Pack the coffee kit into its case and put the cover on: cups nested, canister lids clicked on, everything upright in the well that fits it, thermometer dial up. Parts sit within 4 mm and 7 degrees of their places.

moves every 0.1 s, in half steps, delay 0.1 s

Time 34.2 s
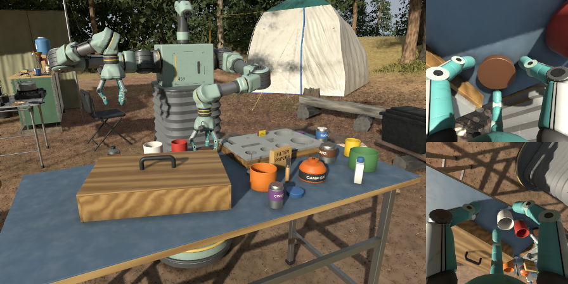C518 R398552552500600500593500538060t500462646i533519647m467519647e336512579 L489608558500600500407500462079t500548647i541476646m459476646e551535588

Lt500496500i497502500m504502500
Lt500495500i496503500
Lt500495500m504502500
Lt500495500i496503500m504502500
Lt500495500i496502500m504502500
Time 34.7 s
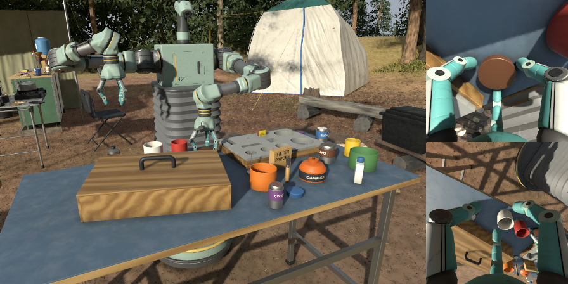C518 R398552552500600500593500538060t500462646i533519647m467519647e336512579 L489608558500600500407500462071t500543647i538478646m462478646e551534588

Lt500495500i496502500m504502500
Lt500495500i496502500m504502500
Lt500495500i496502500m504503500
Lt500499500i499500500m501501500
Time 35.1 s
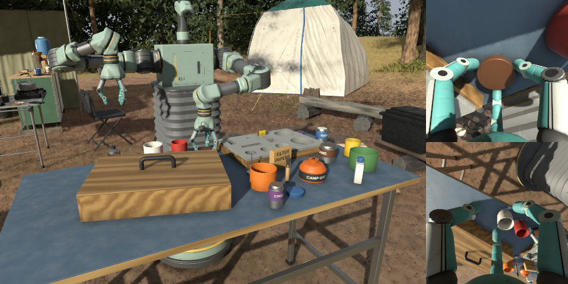C518 R398552552500600500593500538060t500462646i533519647m467519647e336512579 L489608558500600500407500462062t500537647i535480647m466480647e551534588

Lt500492498i490506498m510506498
Lt500485495i480511493m519511493
L500496503t500479493i474515490m526515490
L500492503
L500480503i476514491
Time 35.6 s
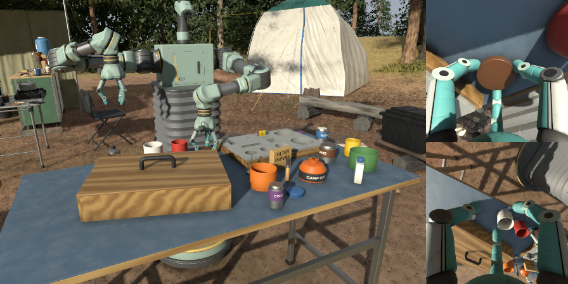C518 R398552552500600500593500538060t500462646i533519647m467519647e336512579 L489608558500600500407500462058t500536646i533481646m468481646e551535588

L501468502
L501458502m524515490
L501458502
L500470503
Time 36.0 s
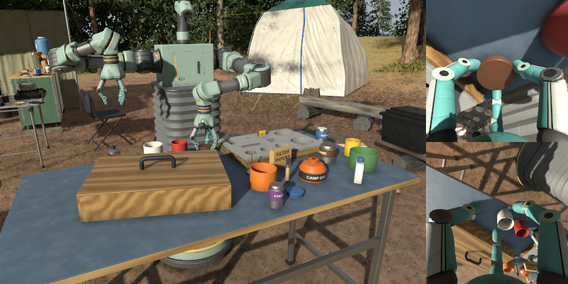C518 R398552552500600500593500538060t500462646i533519647m467519647e336512579 L489604558500600500407500462058t500536646i533481646m468481646e551532588

hold
hold
hold
L503468503
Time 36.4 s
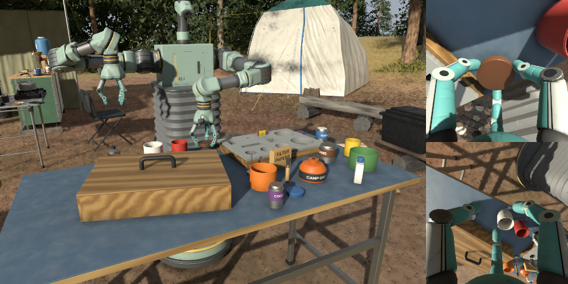C518 R398552552500600500593500538060t500462646i533519647m467519647e336512579 L489600558500600500407500462058t500536646i533481646m468481646e552529588

L504436505
L512400508e515442503
L527390516500498500500
L559408531500490500500
